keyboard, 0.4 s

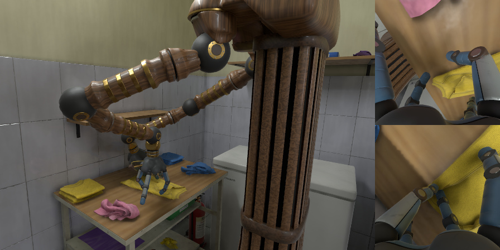R -264 555 1349, 26 90 35, -57 44 -70, 0, tips 0 -11 183, 115 0 177, 0 8 183, -118 0 176. L -157 516 1025, 1 100 0, -98 1 18, 60, tips 0 40 178, 145 0 159, 0 -40 179, -145 0 159. Base. Camera 592, 0 17 98, 100 -3 0

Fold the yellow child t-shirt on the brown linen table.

R> a2 r7 s3 ring 3 0 1 L> x1
